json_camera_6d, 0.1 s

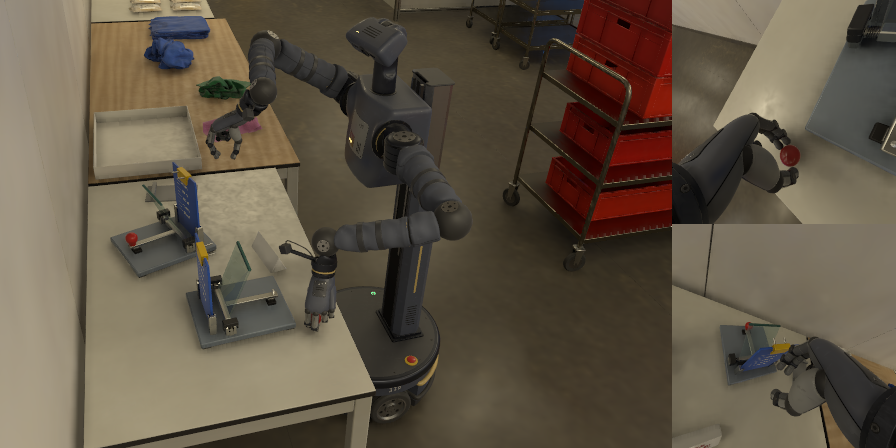R -312 -197 1811, -7 82 56, -99 -12 5, 30, tips 15 24 124, 24 69 125, 6 69 125, -10 40 66, -21 39 60. L -54 240 1685, 1 59 81, 16 -80 58, 36, tips 15 -21 124, 23 -72 125, 6 -72 125, -10 -40 66, -21 -39 59. Base. Camera 1986, 5 -82 -56
{"right": {"position": [-0.312, -0.197, 1.811], "rotation": [-0.111, 0.552, -0.826, -0.991, -0.123, 0.050], "gripper": 0.030, "thumb": [0.015, 0.024, 0.124], "index": [0.024, 0.069, 0.125], "middle": [0.006, 0.069, 0.125], "ring": [-0.010, 0.040, 0.066], "little": [-0.021, 0.039, 0.060]}, "left": {"position": [-0.054, 0.240, 1.685], "rotation": [-0.987, -0.125, 0.101, 0.161, -0.799, 0.579], "gripper": 0.036, "thumb": [0.015, -0.021, 0.124], "index": [0.023, -0.072, 0.125], "middle": [0.006, -0.072, 0.125], "ring": [-0.010, -0.040, 0.066], "little": [-0.021, -0.039, 0.059]}, "base": [0.000, 0.000, 0.000]}

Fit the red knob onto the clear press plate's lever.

{"right": {"position": [-0.312, -0.197, 1.811], "rotation": [-0.111, 0.552, -0.827, -0.991, -0.124, 0.050], "gripper": 0.030, "thumb": [0.015, 0.025, 0.124], "index": [0.024, 0.069, 0.125], "middle": [0.006, 0.070, 0.125], "ring": [-0.010, 0.040, 0.066], "little": [-0.021, 0.039, 0.060]}, "left": {"position": [-0.055, 0.245, 1.688], "rotation": [-0.987, -0.126, 0.099, 0.160, -0.798, 0.581], "gripper": 0.029, "thumb": [0.015, -0.025, 0.124], "index": [0.023, -0.068, 0.125], "middle": [0.006, -0.068, 0.125], "ring": [-0.010, -0.040, 0.066], "little": [-0.021, -0.039, 0.060]}, "base": [0.000, 0.000, 0.000]}
